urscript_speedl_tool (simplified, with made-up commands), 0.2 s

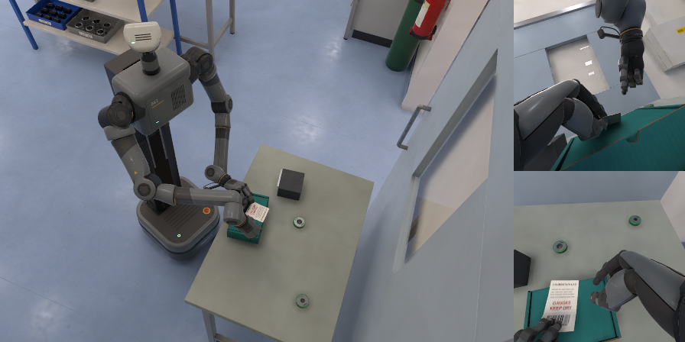R 62 1572 783, 2 80 60, 64 45 -62, 4, tips 17 32 123, 25 61 125, 6 44 75, -13 41 67. L 33 1615 900, 57 54 -63, -54 81 21, 0, tips 18 -36 121, 24 -49 123, 6 -52 122, -13 -41 64. Base. Camera 1712, 4 83 56, 100 -5 0

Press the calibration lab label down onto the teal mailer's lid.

right: speedl(in_tool([0.000, 0.000, 0.000, 0.00, 0.00, 0.00]), a=5)
right: rq_move(244)
right: set_thumb([0.000, 0.000, 0.000])
right: set_index([0.000, 0.000, 0.000])
right: set_middle([0.000, 0.000, 0.000])
right: set_ring([0.000, 0.000, 0.000])
left: speedl(in_tool([0.003, -0.012, -0.008, 0.00, 0.00, 0.00]), a=5)
left: rq_move(255)
left: set_thumb([0.000, 0.000, 0.000])
left: set_index([-0.001, 0.009, -0.002])
left: set_middle([0.000, 0.010, -0.002])
left: set_ring([0.000, 0.000, -0.007])
set_base([0.000, 0.000, 0.00])
